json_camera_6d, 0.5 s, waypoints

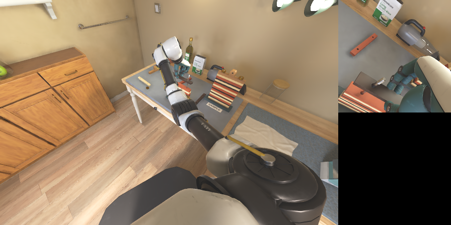R 66 -239 728, -5 64 76, 68 -53 50, 17, tips 14 30 124, 23 62 125, 6 62 124, -10 43 56, -22 42 51. Base. Head -29 49. Camera 666, 2 -63 -78
{"arm": {"position": [0.066, -0.239, 0.728], "rotation": [-0.727, -0.548, 0.413, 0.685, -0.535, 0.495], "gripper": 0.017, "thumb": [0.014, 0.030, 0.124], "index": [0.023, 0.062, 0.125], "middle": [0.006, 0.062, 0.124], "ring": [-0.010, 0.043, 0.056], "little": [-0.022, 0.042, 0.051]}, "base": [0.000, 0.000, 0.000], "head": [-0.498, 0.850]}

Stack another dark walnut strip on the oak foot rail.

{"arm": {"position": [0.064, -0.210, 0.762], "rotation": [-0.727, -0.547, 0.414, 0.685, -0.550, 0.477], "gripper": 0.002, "thumb": [0.015, 0.044, 0.120], "index": [0.022, 0.054, 0.122], "middle": [0.006, 0.056, 0.122], "ring": [-0.010, 0.044, 0.056], "little": [-0.021, 0.042, 0.051]}, "base": [0.000, 0.000, 0.000], "head": [-0.498, 0.849]}
